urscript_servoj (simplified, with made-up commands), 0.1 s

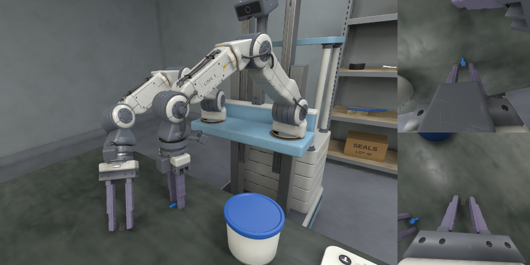R joints -14 59 49 23 47 136, 940 52 15, 36 38 -85, 72 -69 0, 27. L joints -10 42 75 0 60 -2, 806 94 13, 4 -1 -100, -20 -98 0, 25. Torso joints 488. Camera 1086 432 363, -69 -62 -36, -65 76 -5
right: servoj([-0.2458, 1.0329, 0.8477, 0.4006, 0.8175, 2.3726])
right: rq_move(169)
left: servoj([-0.1729, 0.7396, 1.3053, -0.0026, 1.0535, -0.0293])
left: rq_move(177)
set_torso([0.488])

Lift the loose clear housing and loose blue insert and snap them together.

right: servoj([-0.2458, 1.0378, 0.8477, 0.4020, 0.8144, 2.3709])
left: servoj([-0.1717, 0.7732, 1.2462, 0.0003, 1.1205, -0.0315])
